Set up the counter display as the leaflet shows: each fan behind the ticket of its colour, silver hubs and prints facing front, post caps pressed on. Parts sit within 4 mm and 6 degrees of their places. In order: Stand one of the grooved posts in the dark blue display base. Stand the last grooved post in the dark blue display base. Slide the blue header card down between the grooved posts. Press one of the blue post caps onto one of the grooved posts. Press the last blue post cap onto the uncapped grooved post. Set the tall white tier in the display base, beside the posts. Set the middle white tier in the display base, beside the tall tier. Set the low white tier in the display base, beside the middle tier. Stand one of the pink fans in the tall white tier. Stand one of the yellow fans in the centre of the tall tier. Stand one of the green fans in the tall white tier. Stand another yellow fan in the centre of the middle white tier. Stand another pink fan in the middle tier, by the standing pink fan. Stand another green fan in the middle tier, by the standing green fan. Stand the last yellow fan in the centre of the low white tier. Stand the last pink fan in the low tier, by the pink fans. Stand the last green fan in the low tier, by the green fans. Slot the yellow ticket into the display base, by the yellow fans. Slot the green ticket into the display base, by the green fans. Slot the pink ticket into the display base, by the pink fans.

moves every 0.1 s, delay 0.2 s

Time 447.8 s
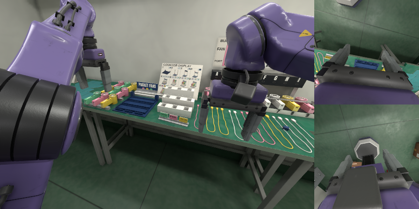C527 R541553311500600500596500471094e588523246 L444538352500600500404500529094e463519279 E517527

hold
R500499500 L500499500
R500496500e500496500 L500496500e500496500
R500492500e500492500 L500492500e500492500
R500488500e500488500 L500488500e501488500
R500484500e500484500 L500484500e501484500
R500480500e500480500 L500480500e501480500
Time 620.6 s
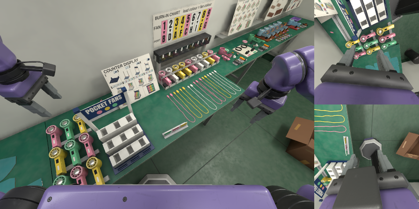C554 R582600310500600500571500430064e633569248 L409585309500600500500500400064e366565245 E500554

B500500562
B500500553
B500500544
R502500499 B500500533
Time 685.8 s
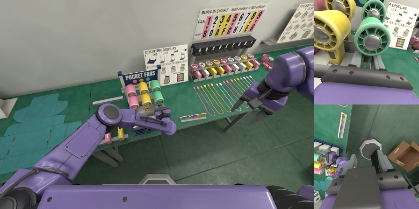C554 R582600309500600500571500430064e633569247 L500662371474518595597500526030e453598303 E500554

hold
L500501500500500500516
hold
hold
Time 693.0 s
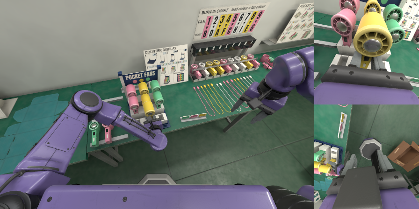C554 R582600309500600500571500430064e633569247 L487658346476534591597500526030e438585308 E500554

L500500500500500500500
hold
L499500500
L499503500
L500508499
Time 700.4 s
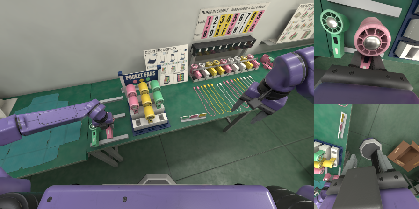C554 R582600309500600500571500430064e633569247 L430665326497599509596501526030e374577271 E500554

L546469509540500510500e524503536
L546478509541500511500e538507552
L546487510541501511500e557508564
L546495511541501511500
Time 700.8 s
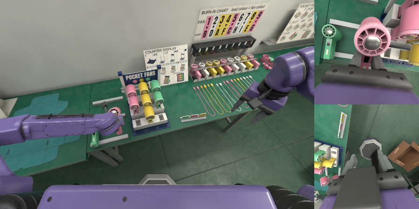C554 R582600309500600500571500430064e633569247 L447651330483579559596501527030e381576281 E500554

L544503513540501510500
L541509516538500510500
L533514519532500508500
L523515521524500506500
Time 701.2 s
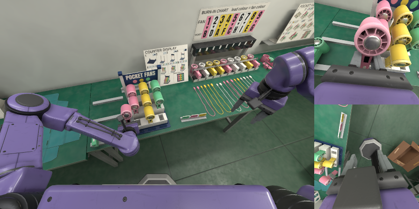C554 R582600309500600500571500430064e633569247 L461650333476545586596500526030e401578299 E500554

L511514520514500504500
L502510517
L498507512502500501500
hold
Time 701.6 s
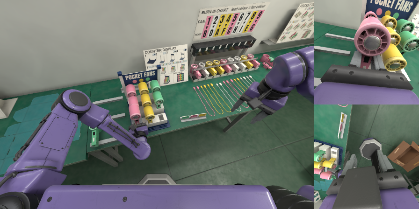C554 R582600309500600500571500430064e633569247 L468655340474518595596500526030e427583308 E500554

hold
L500500500
hold
hold
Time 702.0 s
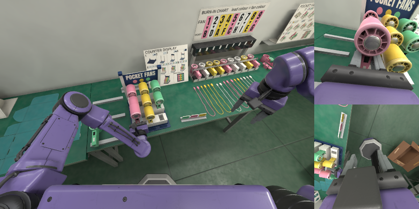C554 R582600309500600500571500430064e633569247 L468656343474517595596500526030e427585307 E500554

L499503499
L500508499
L500515499
L501521499500501500500
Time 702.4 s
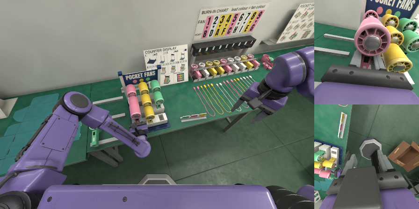C554 R582600309500600500571500430064e633569247 L468658343474518595596500526030e428586307 E500554

L500525499
L500525499
L500521500
L500516499
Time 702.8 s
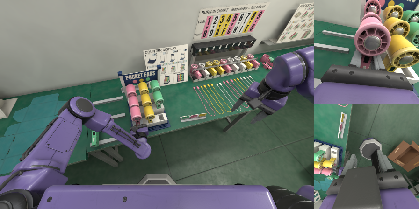C554 R582600309500600500571500430064e633569247 L468665343475517595597500526030e428591306 E500554

L500509499
L500504499
hold
hold
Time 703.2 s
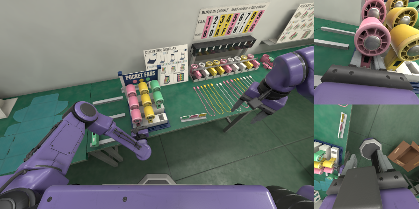C554 R582600309500600500571500430064e633569247 L468670343475517595597500526030e429596305 E500554

hold
L500501500500500500516
hold
hold
hold
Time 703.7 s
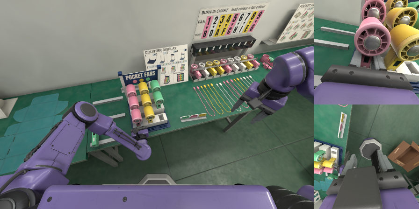C554 R582600309500600500571500430064e633569247 L468670343475517595597500525043e430596305 E500554

L500499497
L501498492
L504497484499500500500
L507496474
L505495467495499500500
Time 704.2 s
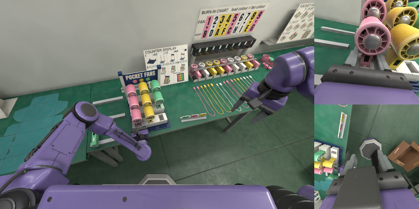C554 R582600309500600500571500430064e633569247 L468670341475517595597500525046e431596305 E500554

L499496465488499499500
L488498469479498498500
L475501476470497497500
L465502483464496495500
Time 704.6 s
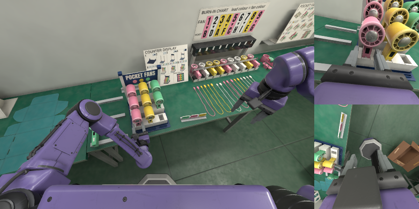C554 R582600309500600500571500430064e633569247 L469668331475523594597501526046e433594306 E500554

L457502488461496493500
L452500492461496492500
L447499496461496491500
L443497499460496490500
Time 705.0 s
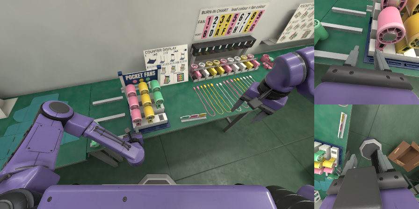C554 R582600309500600500571500430064e634569247 L457669323473564572596508528046e398588295 E500554

L438496502460496489500
L435494503461496487500
L432493503461496486500
L433491499462497484500
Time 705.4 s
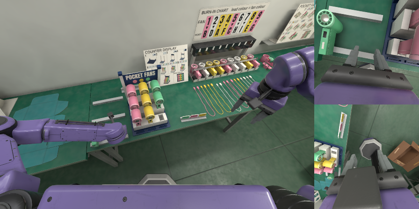C554 R582600309500600500571500430064e633569247 L439669323478590538595512528046e380582280 E500554

L435490493463498483500
L444493488467499483500
L456499485473500485500
L471506487482501489500
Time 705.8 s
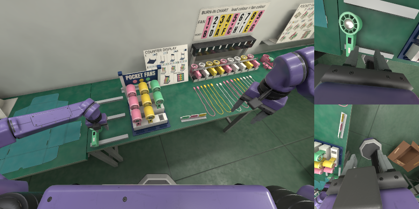C554 R582600309500600500571500430064e633569247 L416666322494600493596507527046e372576267 E500554

L484510491
L494510496496500498500
hold
L500502500
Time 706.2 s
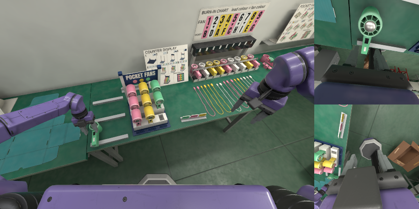C554 R582600309500600500571500430064e634569247 L404667318509594468597500526046e372576266 E500554

hold
hold
L500504500
L500509500
L501517499
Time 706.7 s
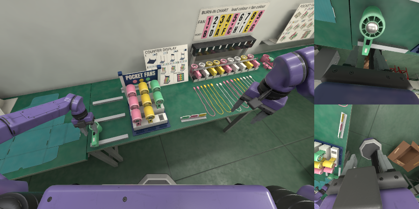C554 R582600309500600500571500430064e633569247 L403669318509594467597500526046e372577267 E500554

L500523499
L500527500e505513507
L500528500
L500524500
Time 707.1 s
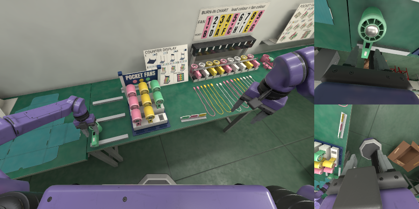C554 R582600309500600500571500430064e633569247 L403674318509594467597500526046e373578269 E500554

L500519500
hold
L500505500
L500501500
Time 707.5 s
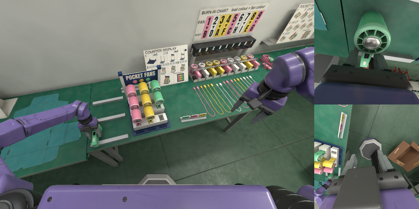C554 R582600309500600500571500430064e633569247 L404683318509594467597500526046e375583272 E500554

hold
hold
L500500500500500500460
L500500500500500500460
L500500500500500500460
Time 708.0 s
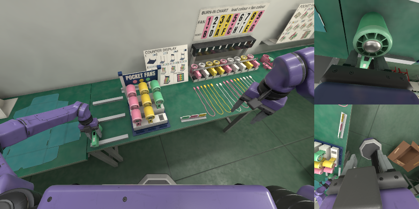C554 R582600309500600500571500430064e633569247 L404684318509594467597500526046e375583272 E500554

L500500500500500500490
L500497500500500500490
L500493500500500500490
L500487500
